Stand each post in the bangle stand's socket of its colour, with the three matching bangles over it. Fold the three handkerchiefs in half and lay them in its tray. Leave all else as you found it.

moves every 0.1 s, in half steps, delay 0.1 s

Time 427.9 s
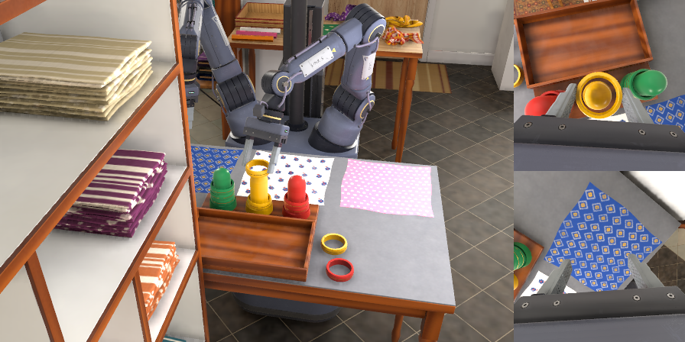C533 R441692611487599493453500588084e449620692 L497697551476587456413501550067e574622617

L502508503
L502508503
L501508502
L503510500
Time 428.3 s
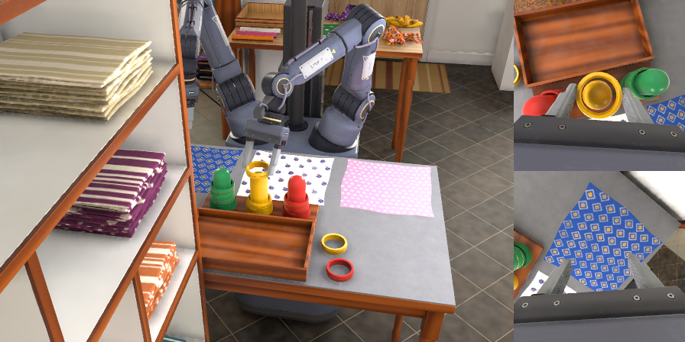C533 R441692611487599493453500588084e449620692 L497699551476587457413501550067e574622617

L503512500
L501510502
L501510502
L501510502
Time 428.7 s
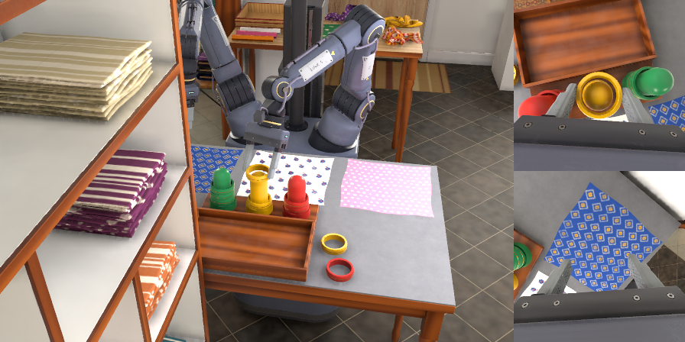C533 R441692611487599493453500588084e449620692 L497701551476587457413501550067e573622617

L504510502
L501510502
L501508502
L501508502
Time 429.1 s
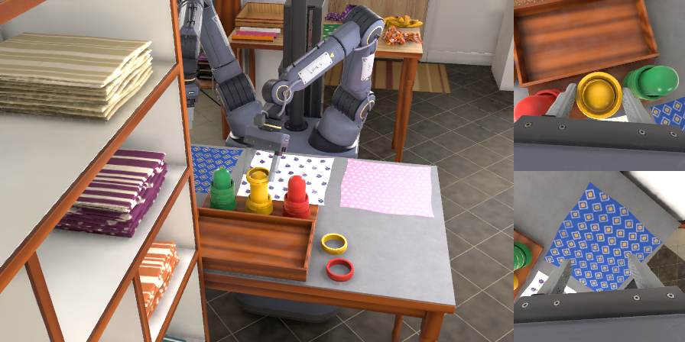C533 R441692611487599493453500588084e449620692 L497704551476587457413501550067e572622616

L501510502
L501510502
L501510502
L501510502
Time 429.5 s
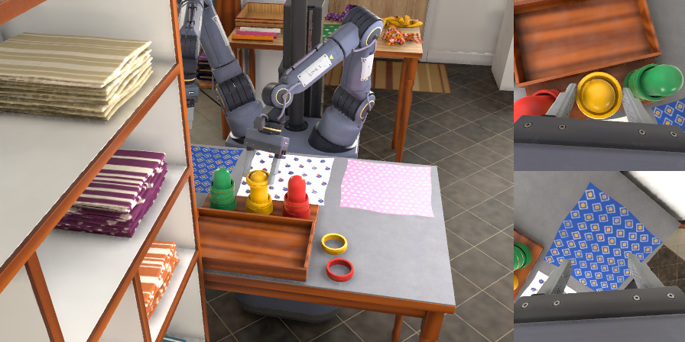C533 R441692611487599493453500588084e449620692 L497706551476587457413501550067e572623616

L501510502
L501510502
L503510500
L503510500
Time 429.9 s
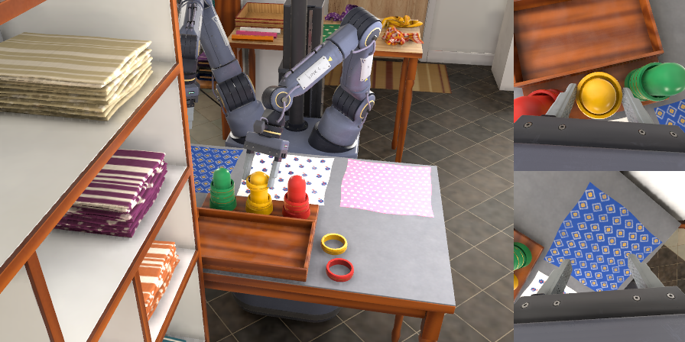C533 R441692611487599493453500588084e449620692 L497709551476587457413501550067e571623615

L502510503
L502510503
L501508502
L501510502
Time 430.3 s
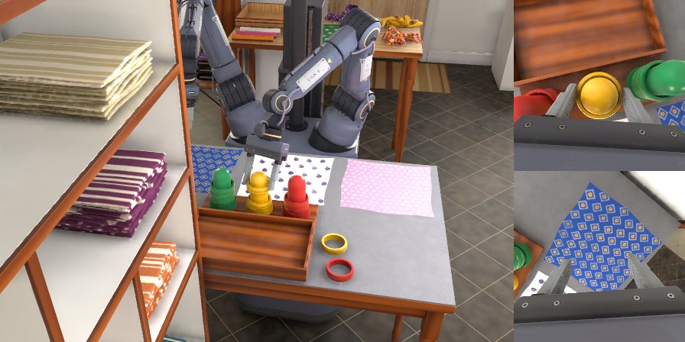C533 R441692611487599493453500588084e449620692 L498711551476587456413501550067e570623615

L501510502
L501510502
L501510502
L503510500
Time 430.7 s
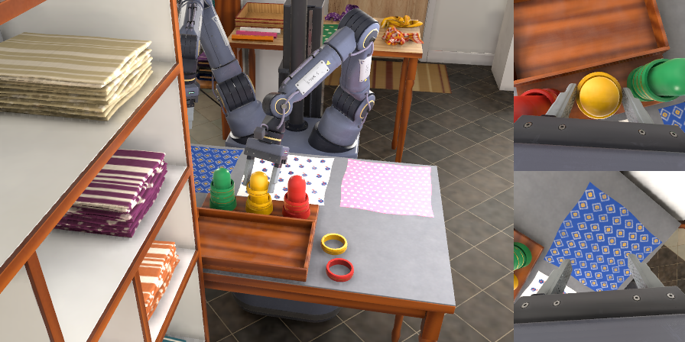C533 R441692611487599493453500588084e449620692 L497714551476587457413501550067e569624614

L503510500
L501510502
L501510502
L501510502
